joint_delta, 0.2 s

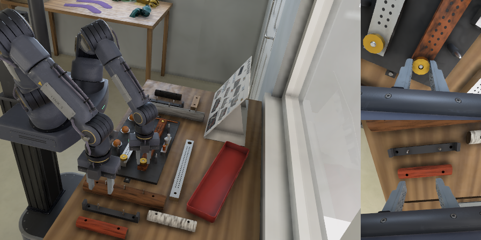R joints 39 19 12 107 -29 49 -99, 377 -416 160, 0 0 -100, 100 0 0, 50. L joints -61 78 -35 77 29 48 137, 428 -146 44, -1 0 -100, 92 38 0, 27. Torso joints 576. Base. Camera 686 -1027 910, -12 80 -58, 97 21 9

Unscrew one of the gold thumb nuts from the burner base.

L499500500499501499501515 B500500500
